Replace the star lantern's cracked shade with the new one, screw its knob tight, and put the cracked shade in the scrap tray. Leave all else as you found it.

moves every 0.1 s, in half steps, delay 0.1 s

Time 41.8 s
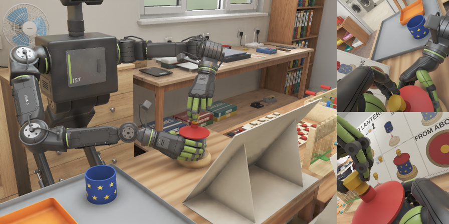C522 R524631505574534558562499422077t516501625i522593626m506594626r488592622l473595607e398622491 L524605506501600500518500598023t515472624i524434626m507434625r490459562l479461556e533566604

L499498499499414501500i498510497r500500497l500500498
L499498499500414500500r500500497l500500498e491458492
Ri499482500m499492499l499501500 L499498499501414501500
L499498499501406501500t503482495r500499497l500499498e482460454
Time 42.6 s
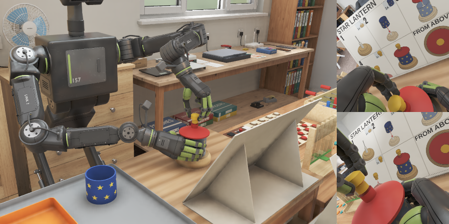C522 R524631505574534558562500422077t516501625i522593626m505594625r489593622l473597606e398622491 L524605505500600500405500530023t515472624i524434625m506435625r490458557l479459552e525551587

Ri498483500l499500500 L497498500503390500500e450496406
Rl500499500 L497498500503414500500e455492427
L497494500501458499500
Rl500502499 L499492501500488500500e488488489
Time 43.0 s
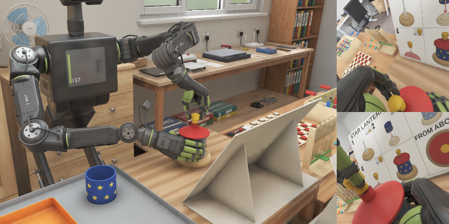C522 R524631505574533559562500422077t516501625i522593625m505594625r489593622l472598605e398622492 L524604505501600500404501472023t515472624i524434625m506435625r490458556l478458551e517550573

Rl501492504 Le494492497
hold
Rl500501500
Ri499482500m500491500r500495500l499500500
